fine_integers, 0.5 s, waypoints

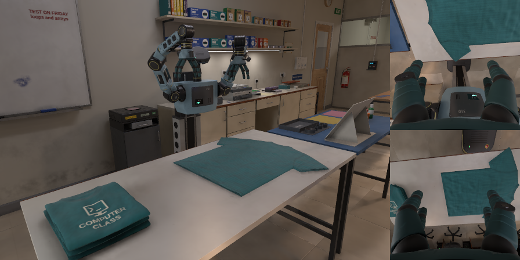R 418 -324 1263, 0 0 -100, 0 100 0, 112, tips 19 -66 131, 19 66 131, -19 66 131, -19 -66 131. L 405 78 1222, 0 0 -100, 0 -100 0, 112, tips 19 66 131, 19 -66 131, -19 -66 131, -19 66 131. Base. Camera 1585 -1099 1346, -79 55 -27, 58 82 -3
41810,-32381,126304,9,-31398,43,11170,1858,-6583,13116,1857,6570,13121,-1857,6570,13121,-1857,-6568,13122,40482,7802,122183,31381,8,-15,11170,1857,6610,13104,1857,-6606,13105,-1857,-6607,13105,-1857,6614,13101,0,0,0

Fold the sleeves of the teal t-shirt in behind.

41872,-32916,126184,6,-31388,-26,11170,1858,-6583,13116,1857,6567,13123,-1857,6567,13123,-1857,-6567,13123,40544,7288,122233,31425,6,-36,11170,1857,6610,13104,1857,-6606,13105,-1857,-6607,13105,-1857,6614,13101,3586,-11615,631
